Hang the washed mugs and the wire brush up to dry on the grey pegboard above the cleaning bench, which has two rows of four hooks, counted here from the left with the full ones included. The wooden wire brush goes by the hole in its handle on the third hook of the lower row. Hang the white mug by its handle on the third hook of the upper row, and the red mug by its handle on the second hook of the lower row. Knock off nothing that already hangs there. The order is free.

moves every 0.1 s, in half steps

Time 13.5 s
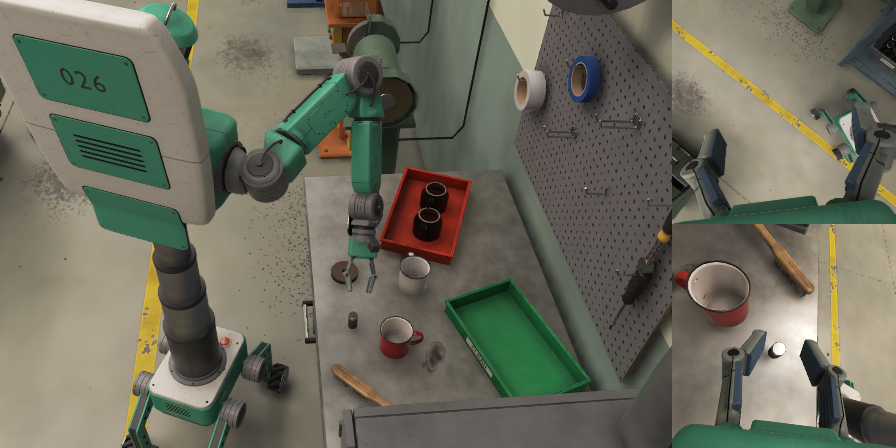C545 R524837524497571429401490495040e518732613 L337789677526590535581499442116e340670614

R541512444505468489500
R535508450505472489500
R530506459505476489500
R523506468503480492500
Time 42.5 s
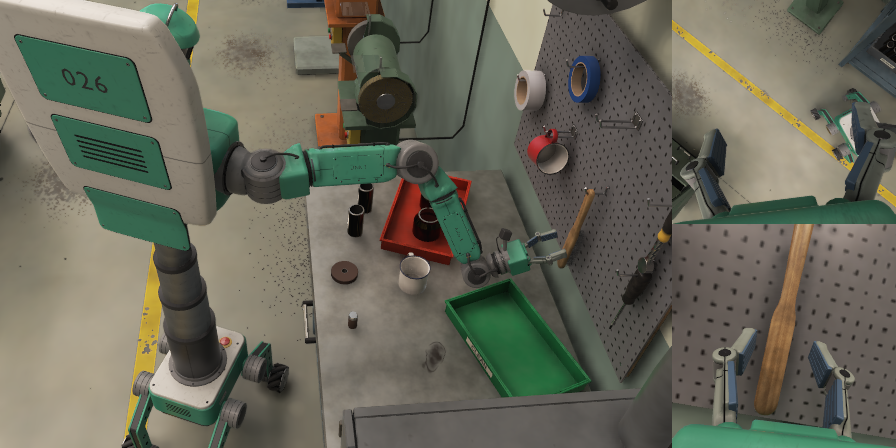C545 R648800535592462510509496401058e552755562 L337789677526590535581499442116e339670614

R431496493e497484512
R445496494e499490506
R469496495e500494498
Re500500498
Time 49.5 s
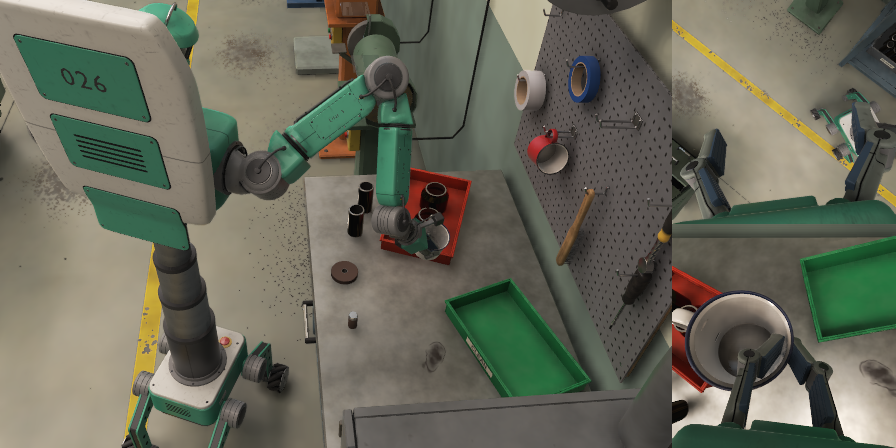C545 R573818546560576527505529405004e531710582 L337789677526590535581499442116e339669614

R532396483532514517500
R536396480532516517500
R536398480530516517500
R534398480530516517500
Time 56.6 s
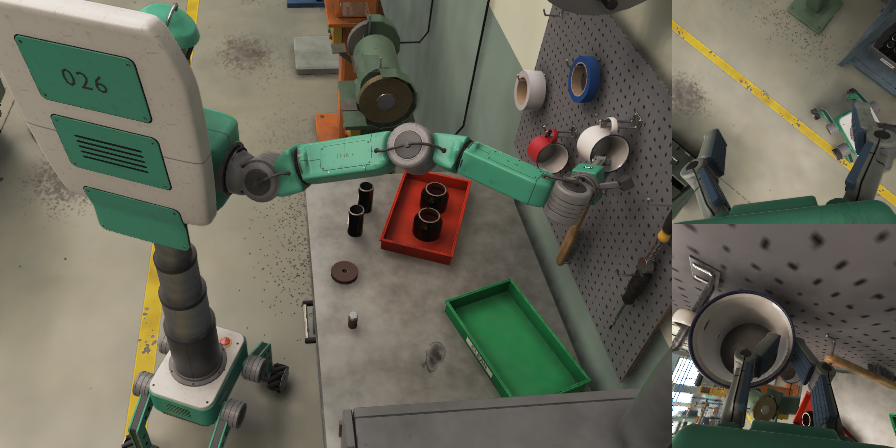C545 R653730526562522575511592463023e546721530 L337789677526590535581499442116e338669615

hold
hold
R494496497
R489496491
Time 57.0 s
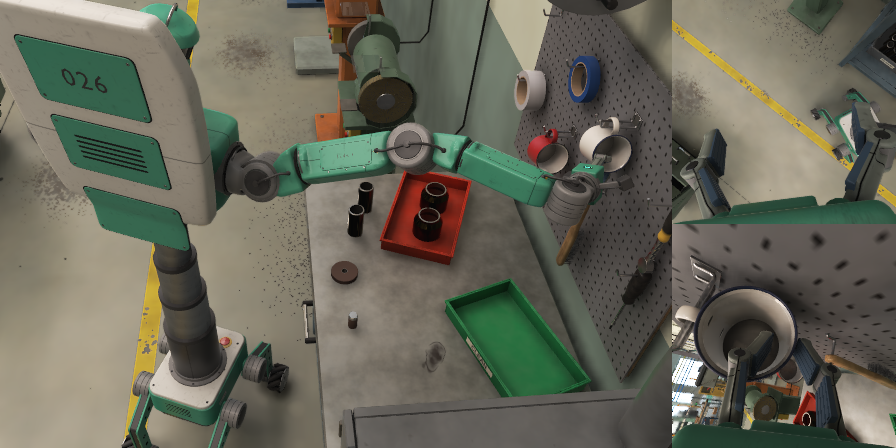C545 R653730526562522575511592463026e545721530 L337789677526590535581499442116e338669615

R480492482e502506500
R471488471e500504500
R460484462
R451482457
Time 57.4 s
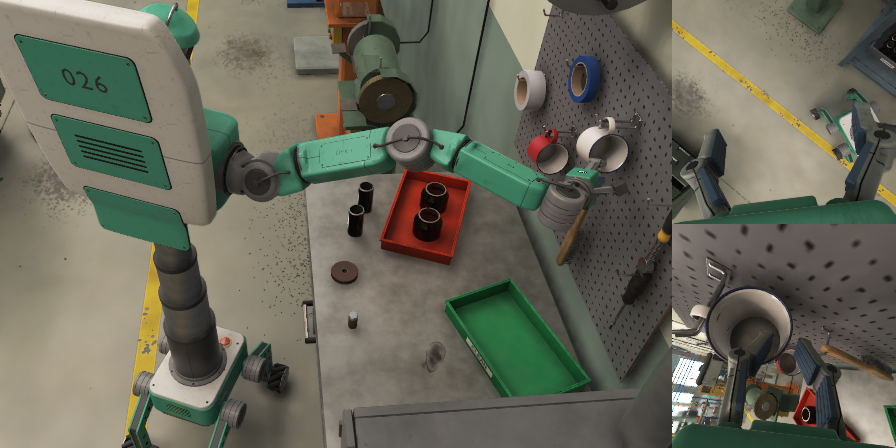C545 R648728521563522575511592463026e545719531 L337789677526590535581499442116e338669615

R437484456
R424488462
R411490473
R402492482e477456532
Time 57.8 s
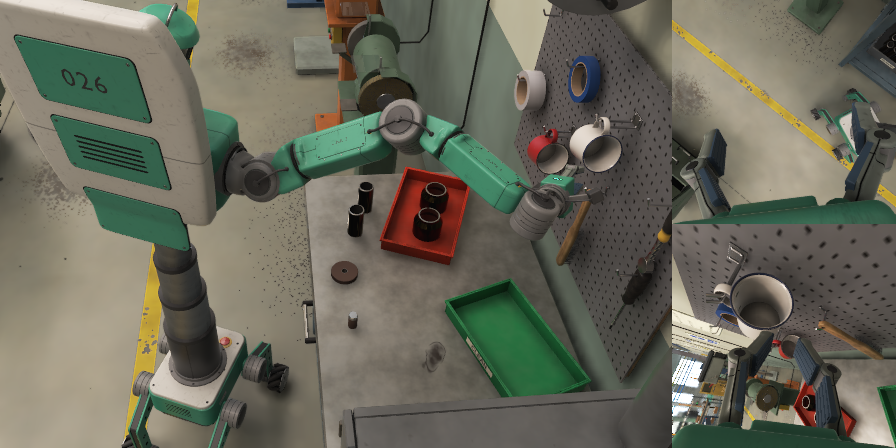C545 R630726513563522575511593464026e541711536 L337789677526590535581499442116e339669615

R406494487500498500540e477460527
R421494490500498500540
R445496492498498500540
R476498496498498500540
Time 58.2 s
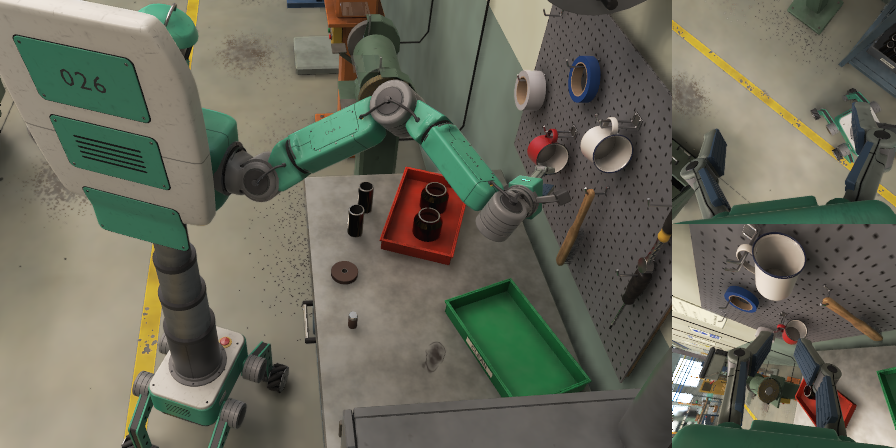C545 R616725511563522575512592463033e537703542 L337789677526590535581499442116e339670615

R494500499500498502540
R500500498500500502540
R498498498500500500533
hold
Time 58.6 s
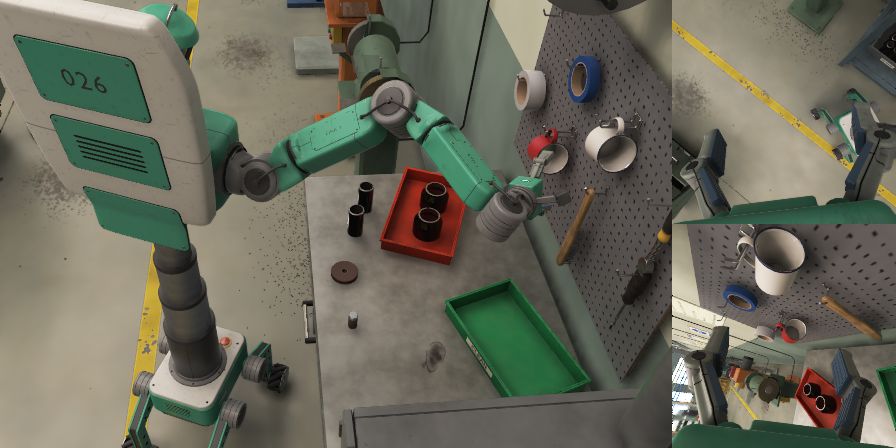C545 R616726511563522575511592463100e537704542 L337789677526590535581499442116e339670614

hold
hold
hold
hold
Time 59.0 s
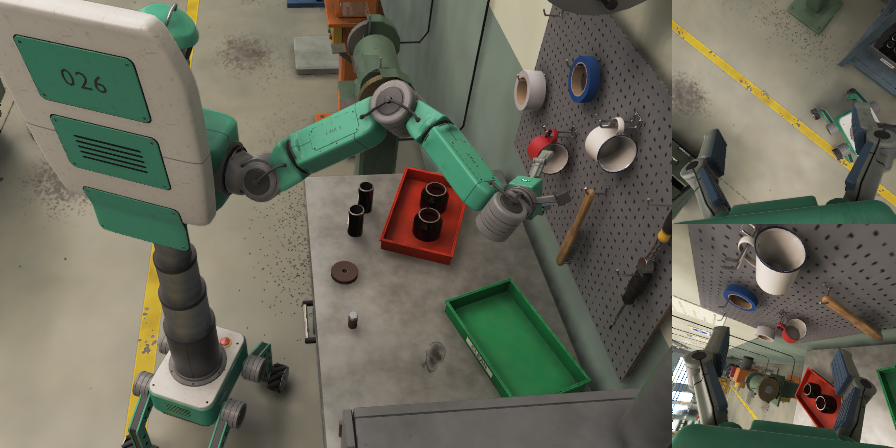C545 R616726511563522575511592463100e537703542 L337789677526590535581499442116e339670615

hold
hold
hold
hold
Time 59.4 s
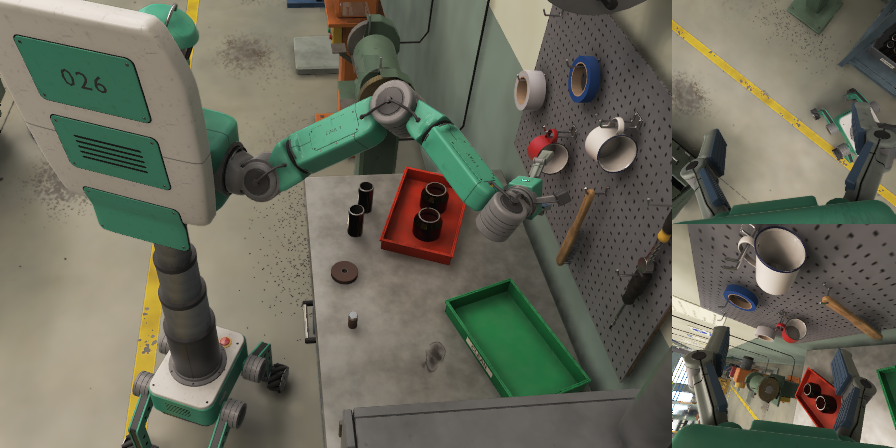C545 R616726511563522575511592463100e537703542 L337789677526590535581499442116e339670615

done
